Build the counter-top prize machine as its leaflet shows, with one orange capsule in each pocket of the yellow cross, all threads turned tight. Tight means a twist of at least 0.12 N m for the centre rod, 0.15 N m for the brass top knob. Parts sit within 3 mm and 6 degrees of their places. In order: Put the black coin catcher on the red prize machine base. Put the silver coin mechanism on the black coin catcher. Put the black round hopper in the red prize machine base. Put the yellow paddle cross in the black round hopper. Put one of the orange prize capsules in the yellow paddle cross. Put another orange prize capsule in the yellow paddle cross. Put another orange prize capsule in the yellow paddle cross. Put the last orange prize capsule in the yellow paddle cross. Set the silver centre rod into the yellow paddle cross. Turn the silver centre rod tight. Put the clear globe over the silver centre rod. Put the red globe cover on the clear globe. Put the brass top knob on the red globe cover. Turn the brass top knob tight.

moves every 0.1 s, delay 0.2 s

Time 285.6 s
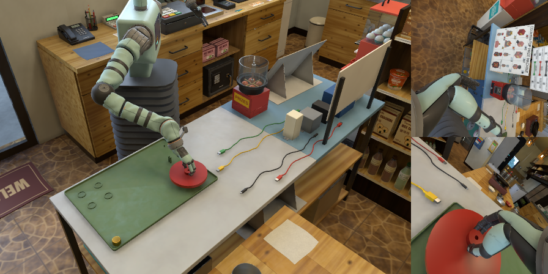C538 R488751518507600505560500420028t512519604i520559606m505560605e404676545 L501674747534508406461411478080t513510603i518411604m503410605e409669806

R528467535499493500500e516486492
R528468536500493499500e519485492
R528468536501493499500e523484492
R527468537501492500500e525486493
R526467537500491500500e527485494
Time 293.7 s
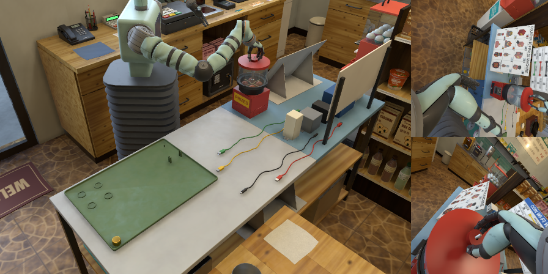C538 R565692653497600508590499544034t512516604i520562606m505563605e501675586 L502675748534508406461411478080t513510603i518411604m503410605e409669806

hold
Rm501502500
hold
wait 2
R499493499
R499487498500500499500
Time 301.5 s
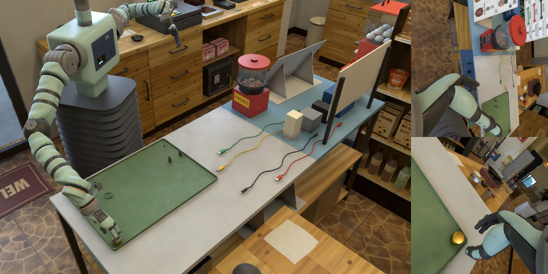C538 R424751432500600500583500444038t512514605i520565606m506565605e356688495 L465674674509508401456411489080t513510603i518411604m503410605e391669755

R500498501
hold
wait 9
R502503503
R503508506
R505514508
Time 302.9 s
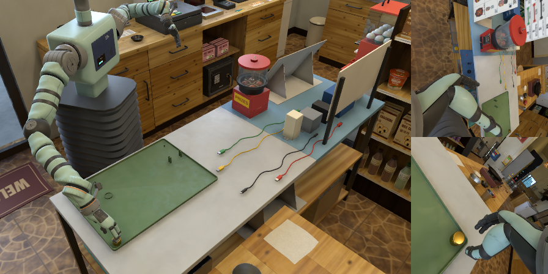C538 R424751432500600500583500444038t512514605i520565606m506565605e356689495 L465674674509508401456411489080t513510603i518411604m503410605e391669755

R506518509500500499500
R504518507
R501516504
R500511501
R500506500
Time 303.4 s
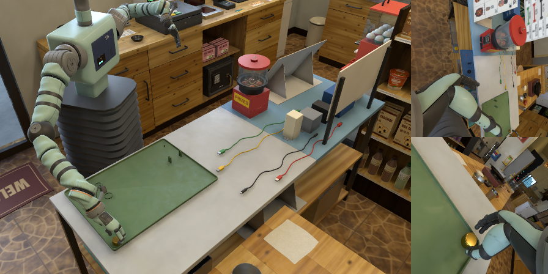C538 R426760436500600500583500444038t512514605i520565606m506565605e359694498 L465674674509508401456411489080t513510603i518411604m503410605e391669755

hold
R499502501
Ri499500500
Rt500505500i500495500m500495500
Ri500495500
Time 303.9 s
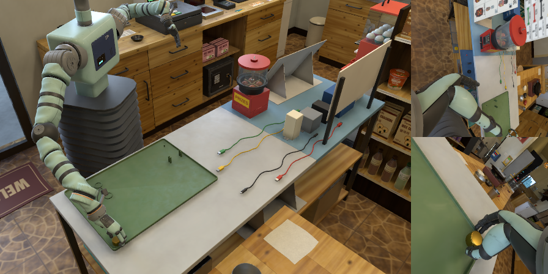C538 R427762436501600499583499444038t512514605i520565605m506565605e360695498 L465675675509508401456411489080t513510603i518411604m503410605e391669755

Rt500505500i500495500m500495500
R499502501501500501500t500504500i500494500m500495500
R498502501t500499500m500495500
Rt500499500i500494500m500498500
Ri500493500m500501500
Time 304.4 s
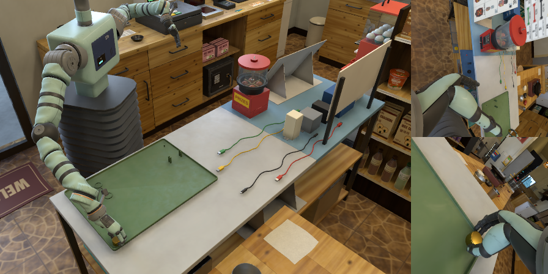C538 R427762436501600500582499443029t513519605i520562606m506558605e360695498 L465675675509508401456411489080t513510603i518411604m503410605e391669755

Ri499493500
Ri499492499
Rt500501499i500496499m500501500
Rt501506499i500497499m500498500
Rt501509498i500497499m500497499
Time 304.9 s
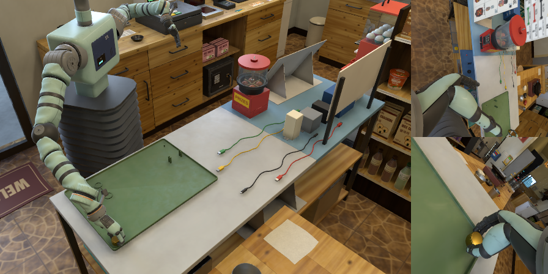C538 R427763436501600500583499444026t512517605i520554606m506558605e360695498 L465674675509508401456411489080t513510603i518411604m503410605e391669755

hold
R500499500t500507499
Ri499497499
hold
hold
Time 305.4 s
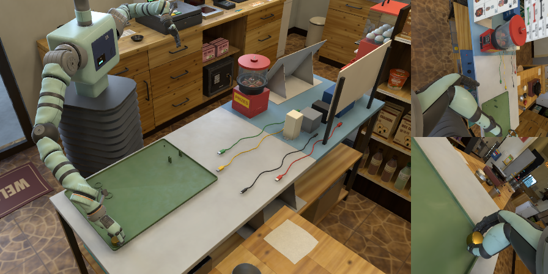C538 R426763436500600500583500444023t513520604i520553605m506556604e360695498 L465674674509508401456411489080t513510603i518411604m503410605e391669755

R500496500
R500492500
R500484500
R499477500
R499477501
R499482501
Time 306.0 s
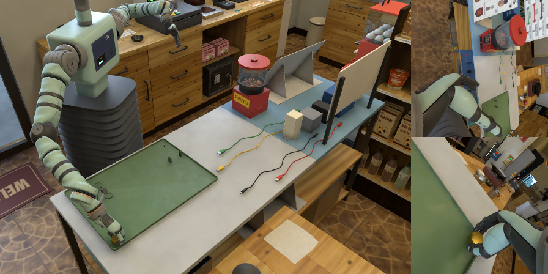C538 R427758436500600500583500444023t512520604i520554605m506557604e357692497 L465674674509508401457411489080t513510603i518411604m503410605e391669755

R500490501
hold
hold
B500500501
B503505508
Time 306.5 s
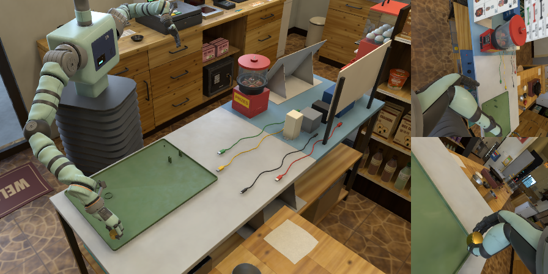C538 R427753436500600500583500444023t512520604i520554605m506557604e356689496 L465674674509508401456411489080t513510603i518411604m503410605e391669755

B509515520
B515526534
B520535547
B524542558
B527548565
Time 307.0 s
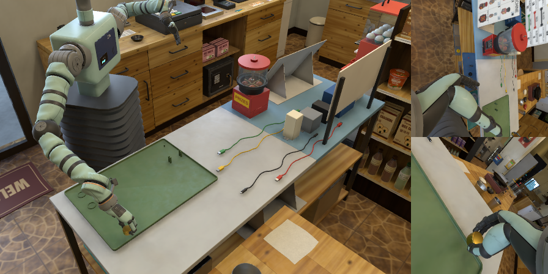C538 R447753446501600501587500450023t512520604i520554605m506557604e377689503 L466674687516509402457411485080t513510603i518411604m503410605e386670764

B528552570
B528553571
B528551569
B526547564
B523542556
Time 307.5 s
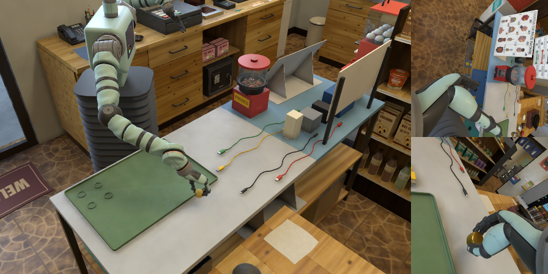C538 R511753496500600501597500474023t512520604i520554605m506557604e429689532 L469675734541508409463411475080t513510603i518411604m503410605e370669787

B519534546
B513524533
B507513518
hold
hold
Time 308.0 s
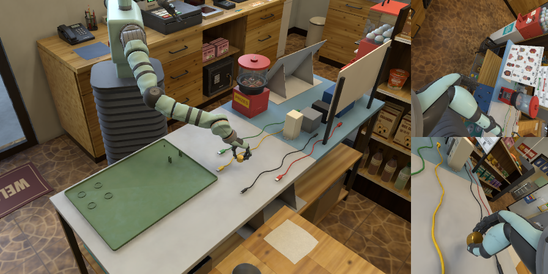C538 R546752539500600500600500491023t512520604i520554605m506557604e454689555 L462675766556508418468410469080t513510603i518411604m503410605e357669798

hold
hold
hold
hold
hold
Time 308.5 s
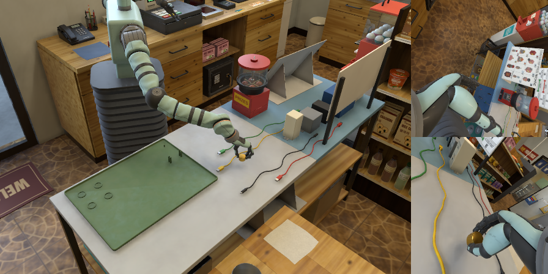C538 R546753538500600501600500492023t512520604i520554605m506557604e455690556 L462674764556509418468411469080t513510603i518411604m503410605e357669798

hold
hold
hold
R500490505500498497500
R500479511500495495500
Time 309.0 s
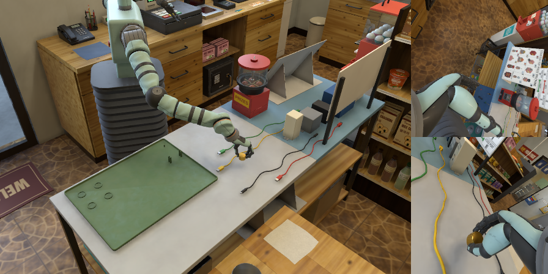C538 R546753538500600501600500492023t512520604i520554605m506557604e454690556 L462674765556508418468411469080t513510603i518411604m503410605e357669798

R501470521500490494500
R503464531500485493500
R504462536500483494500
R504463538501482496500
R505464539502481497500
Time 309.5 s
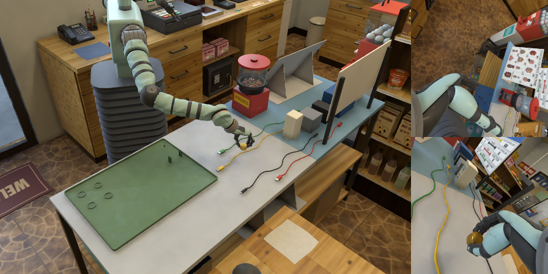C538 R547740549510599501599490509023t512520604i520554605m506557604e449684551 L462674765556508418468411469080t513510603i518411604m503410605e357669798

R506465539502481497500
R506465539501481497500
R506465539501481498500
R506465540502481499500
R506466541502481499500
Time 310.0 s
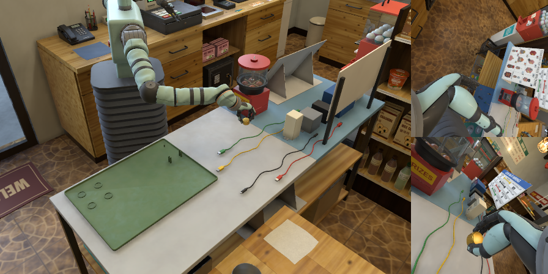C538 R550721570515599506589484542023t512520604i520554605m506557604e453679550 L462674765556508418468411469080t513510603i518411604m503410605e357669798

R507467541501481499500
R507467541501481500500
R507467541501481500500
R508467542501481500500
R508468543500481500500t502506499m499497499
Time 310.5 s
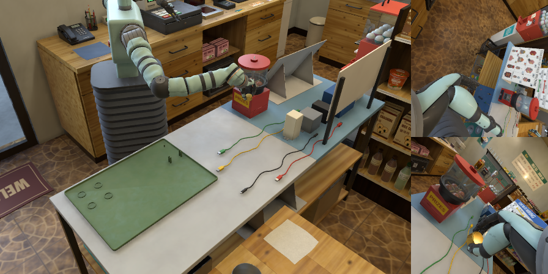C538 R554704593512598513568482571023t512520604i520554605m506557604e466675556 L462674765556508418468411469080t513510603i518411604m503410605e357669798

R508468543500481500500
R508469544499481500500
R508471544499482500500
R509472545499482501500
R509473546498482501500
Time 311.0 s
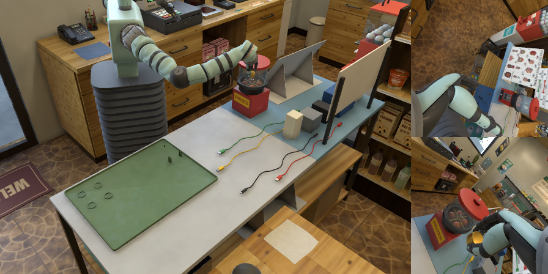C538 R559688617506599515538484591022t514520604i520554605m505557604e485670570 L462675765556508418468411469080t513510603i518411604m503410605e357669798

R509476547497482500500t499506499
R509480547496482500500
R508490545494484500500
R507499541492486499500
R504508527493491499500
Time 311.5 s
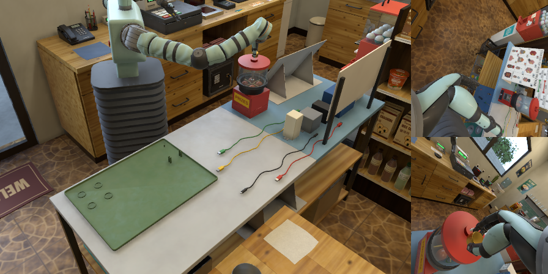C538 R564676643500599510505490599022t513520604i520554605m505557604e502658597 L462675765556508418468411469080t513510603i518411604m503410605e357669798

R501512512495496499500
R500509502497499499500
hold
hold
hold
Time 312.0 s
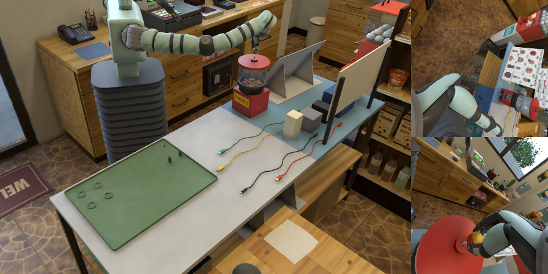C538 R566681653500600500493500600022t513520604i520554605m505557604e505657607 L462675765556508418468411469080t513510603i518411604m503410605e357669798

hold
hold
hold
hold
hold
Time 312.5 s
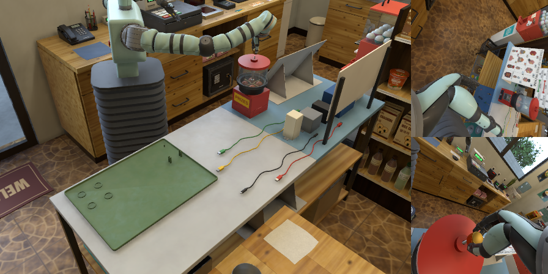C538 R566681653500600500493500600022t513520604i520554605m505557604e505657607 L462675765556508418468411469080t513510603i518411604m503410605e357669798

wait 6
Rt499506499m501497500
hold
R498500499
R497501500
R497503500
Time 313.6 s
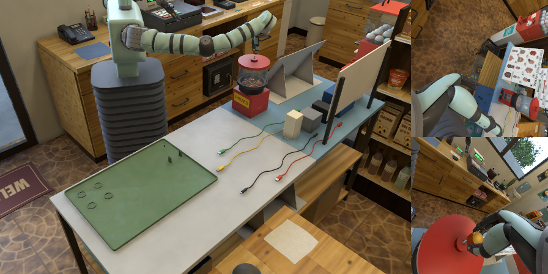C538 R566681653500600500493500600022t512520604i520554605m506557605e504657607 L462675765556508418468411469080t513510603i518411604m503410605e357669798

R497505500501500500500
R497504499
R498502499
R499500499
hold
